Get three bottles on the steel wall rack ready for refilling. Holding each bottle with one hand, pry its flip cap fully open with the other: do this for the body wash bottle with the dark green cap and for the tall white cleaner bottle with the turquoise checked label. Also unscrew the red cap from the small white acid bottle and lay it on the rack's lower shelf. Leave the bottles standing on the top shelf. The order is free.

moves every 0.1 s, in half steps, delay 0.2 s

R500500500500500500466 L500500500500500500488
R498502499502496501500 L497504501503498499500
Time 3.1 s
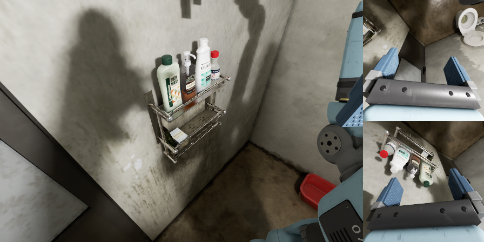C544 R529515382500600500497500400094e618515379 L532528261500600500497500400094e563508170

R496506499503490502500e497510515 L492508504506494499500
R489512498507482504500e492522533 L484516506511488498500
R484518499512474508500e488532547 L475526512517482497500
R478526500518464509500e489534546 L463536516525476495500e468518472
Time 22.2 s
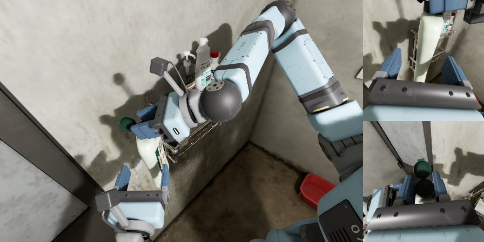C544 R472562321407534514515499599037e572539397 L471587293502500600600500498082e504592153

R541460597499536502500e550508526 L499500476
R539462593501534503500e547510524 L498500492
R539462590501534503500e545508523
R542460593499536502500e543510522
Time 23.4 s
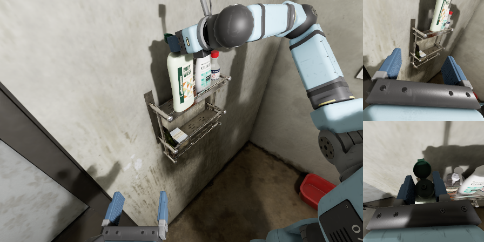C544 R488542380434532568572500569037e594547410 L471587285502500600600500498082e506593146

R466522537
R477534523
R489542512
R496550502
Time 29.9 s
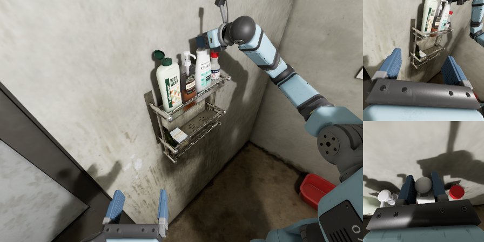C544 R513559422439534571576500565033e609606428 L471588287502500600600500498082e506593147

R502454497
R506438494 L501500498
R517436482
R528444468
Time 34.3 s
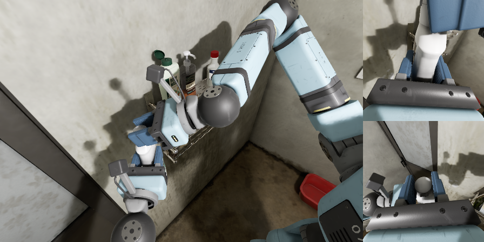C544 R468567311406535502502500600033e567536392 L471588314502500600600500498039e500593173

hold
hold
L503498499
hold
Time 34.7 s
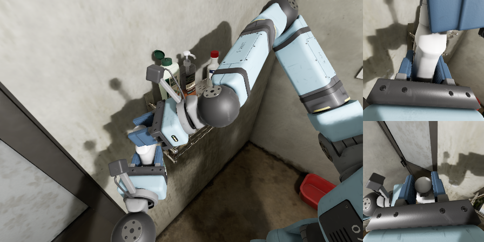C544 R468567311406535502502500600033e567536392 L471588314502500600600500498040e500593173

hold
R500498500502500501510
hold
hold
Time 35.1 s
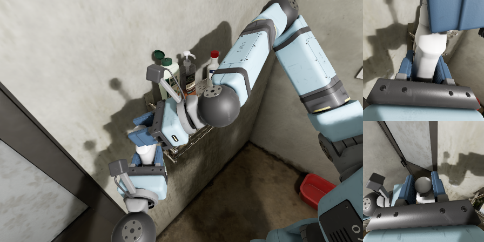C544 R468567311406535502502500600033e567536392 L471588314502500600600500498040e500593173

hold
R503502499
R520502499
R539500499499500502460
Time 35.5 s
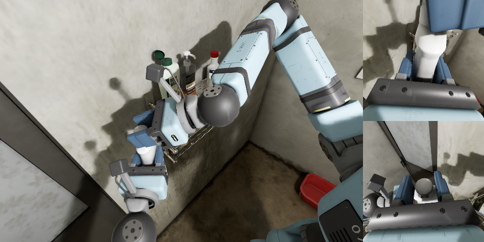C544 R468567311406534502502500600043e567536392 L472588314502500600600500498040e500593173

R550502500499500502460e521506516
R550508500500500500460e518508517
R532518499500500500460e508506510
R510526499e498506503
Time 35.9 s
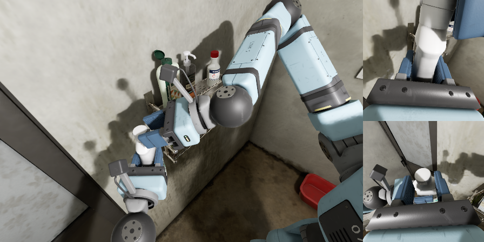C544 R476567311406534502502500600030e572537395 L472588314502500600600500498040e500593173

R498526499e492506502
R491520499e488506499 L498500499
R486512500e488504497
R483504501e489502495
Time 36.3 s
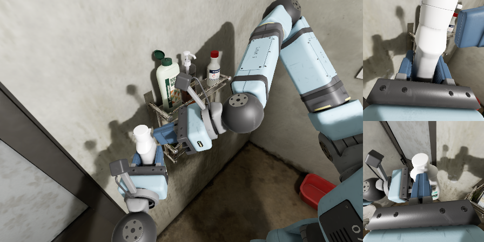C544 R479572311406534502502500600000e570538396 L471588314502500600600500498040e500593173

R487494501e495498497
R493488500e499496497
R496482499e502496497
R498478499
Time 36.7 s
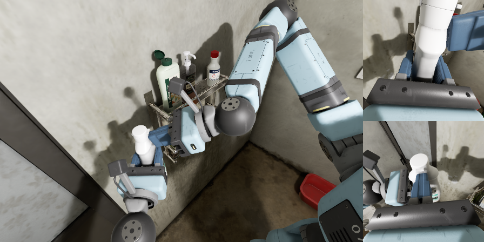C544 R476573311406534502502500600000e569538395 L471588314502500600600499498040e500593173

R498478499
R498474499500500500500
R497474501 L504508501499502504500
R498484499
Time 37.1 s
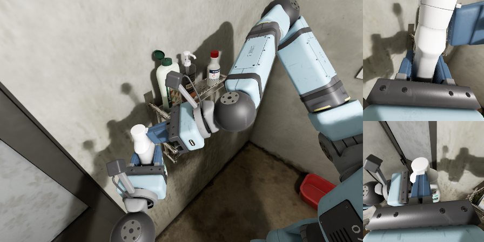C544 R475570311406535502502500600000e570537394 L471587314502500600600498498040e500592173

R501492498 L500496500
hold
hold
hold
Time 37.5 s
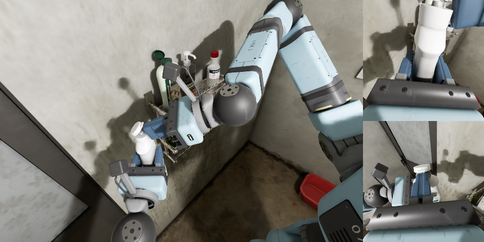C544 R475566311406534502502500600000e571536394 L471588314503500600600500497039e500593173

R500500500
hold
R500500500500500493500
R500498500499500483500 L501498498
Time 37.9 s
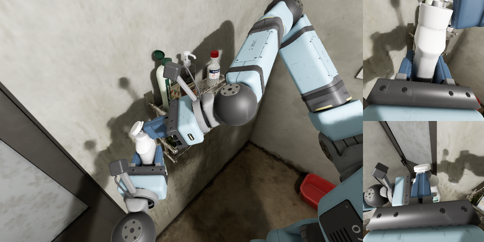C544 R475566311406534502502500600000e571536394 L471588314502500600600500498039e500593173

R500494500499500476500
R500492500500500471500e499490490
R498490499500500467500e494492487
R494490498499500466500
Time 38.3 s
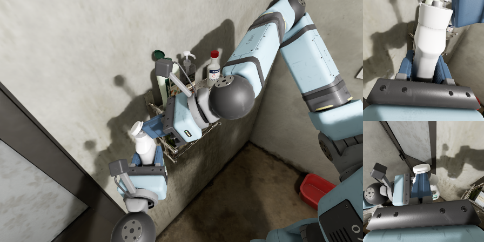C544 R475565311412547502502500600000e572534392 L472588314502500600600500498039e500593173

R488486499498500470500
R483484501499500476500
R468488501500500486500
R454490501e460512488
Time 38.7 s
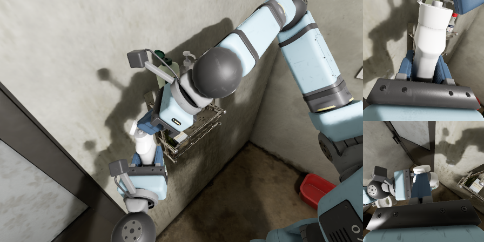C544 R473563311426567502502500600000e569532388 L471588314502500600600500498039e500593173

R450494500501500498500e453524495
R453502502e462518492
R463506502
R476504501
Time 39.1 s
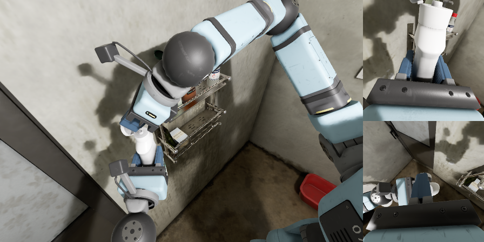C544 R461561312430571502502500600000e560535386 L471588314502500600600500498039e500593173

R491500499
R501496498499502502540
R514494500500500507540
R524492499500500514540
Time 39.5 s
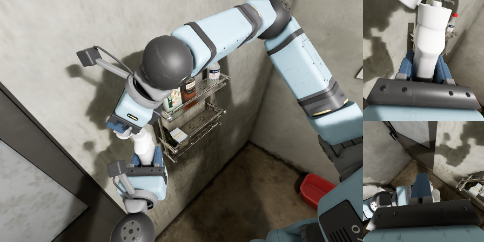C544 R458562312429571502502500600000e558535384 L471588314502500600600499498039e500593173

R532494499500500522540
R533502500500500529527
R527508499500500533500
R517514499501500534500e513514520
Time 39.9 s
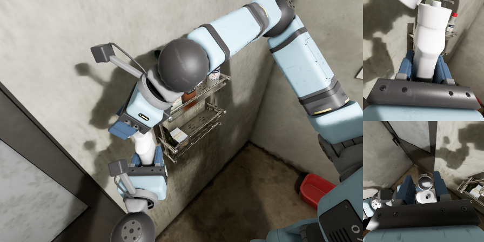C544 R464561311421561502502500600054e564535389 L471588314503500600600500497039e500593173

R510518499502500530500e502518518
R506520499500500526500
R504518498501500517500
R504516501502500508500
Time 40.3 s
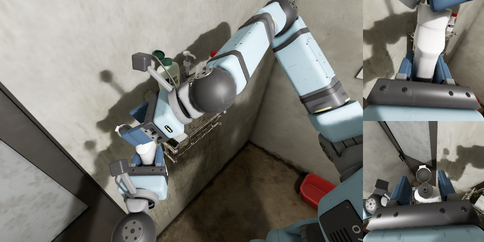C544 R467565311407538502503500600055e566538393 L471588314502500600600500498039e500593173

R503508499
hold
hold
R500500500500500500460
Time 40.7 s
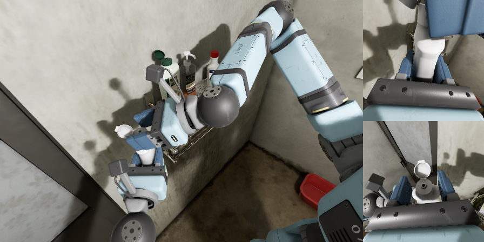C544 R468567311406534503503500600055e565539393 L472588314502500600600500498039e500593173

R500500500500500500460
R503500499500500500460
R503500499500500500460
R501500498500500500467
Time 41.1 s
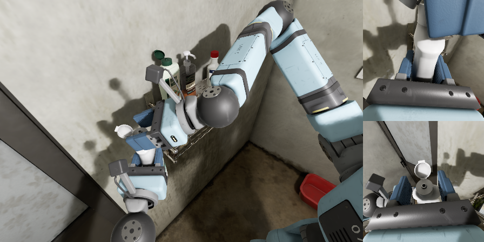C544 R468567311406534503503500600032e565539393 L471588314503500600600500497039e500593173

R500500500
hold
hold
hold
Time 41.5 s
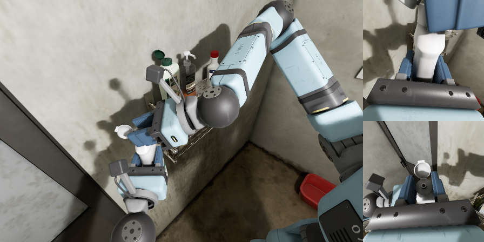C544 R468567311406534503503500600033e565539393 L471588314502500600600500498039e500593173

hold
L500498500500500500523
hold
hold
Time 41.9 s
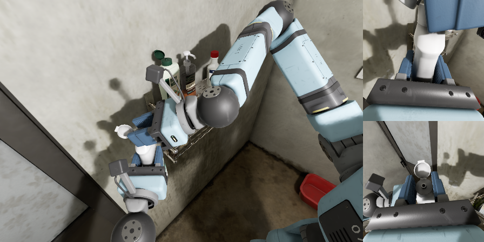C544 R468567311406534503503500600033e565539393 L472588314503500600600500497039e500593173

hold
L503502499
hold
R503496499 L501500491500500500520
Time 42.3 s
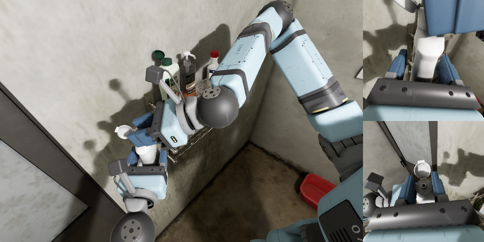C544 R467567311406534503503500600033e565539393 L471587314502500600600500498062e500593173

L500500478
R506494509500502500500 L498500456
R518490524500506500500 L500500428
R531484544499510502500 L499500411e515498416
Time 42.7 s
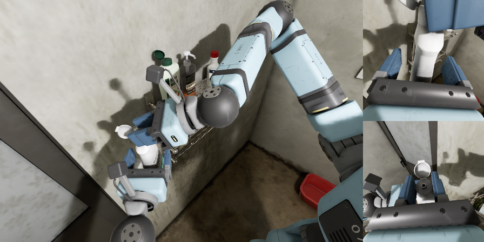C544 R468567312406535503503500600033e566539394 L471588309502500600600500498082e501593168

R545478566499516502500e550518540 L500498409e518498418
R556474582499520502500e560524547 L501498426e518500433
R559472592499522502500e566528546 L502500451
R558472594499524502500e566534546 L500500474
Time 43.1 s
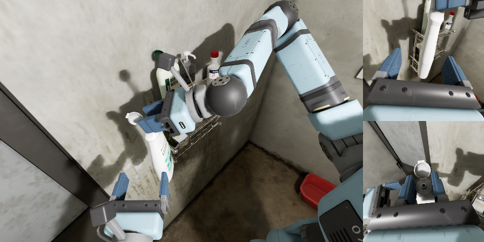C544 R475564323407534512512500599033e577542402 L471588292502500600600500498082e504593151

R559474592500524500500e564540545
R557472591499522502500e562544544 L498498499
R557472591501522503500e559550541
R559472592501524503500e554556538
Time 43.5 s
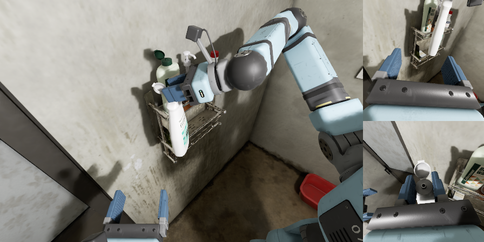C544 R488558344410534527529499596033e591551412 L471588287502500600600500498082e506593147

R560472590499524502500e549560535
R558472589499522502500e544562532
R558472589499522502500e538566530
R562472591499524502500
